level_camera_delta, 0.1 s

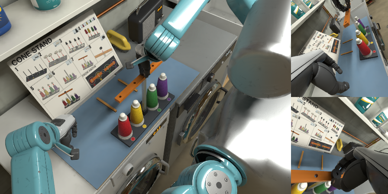R -7 582 557, -1 100 0, -28 0 96, 21, tips 13 28 124, 21 66 125, 4 64 124. L -220 645 332, 0 100 -1, -6 -1 -100, 15, tips 15 -26 125, 15 -68 125, 6 -43 74. Base. Camera 859, 0 79 61, 100 0 0

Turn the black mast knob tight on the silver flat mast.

R499500500500549499485t505512497i500493498m500499500 L499500500500500500501t500500500i500501500m500500500 B500500500
